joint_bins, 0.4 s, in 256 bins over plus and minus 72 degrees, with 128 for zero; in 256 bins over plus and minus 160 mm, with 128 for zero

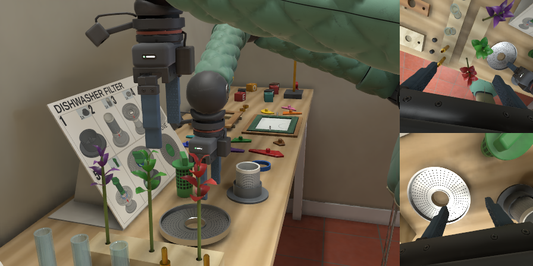R joints 113 5 -105 98 -69 75 -80, 641 237 72, 0 0 -100, -23 -97 0, 72. L joints 143 66 -123 104 113 -101 34, 670 484 280, 0 0 -100, 0 -100 0, 110. Torso joints 449. Camera 531 1016 440, 15 -94 -30, -99 -15 -2

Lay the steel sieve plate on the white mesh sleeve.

126 125 127 124 128 128 130 167 128 128 128 128 128 128 128 255 128
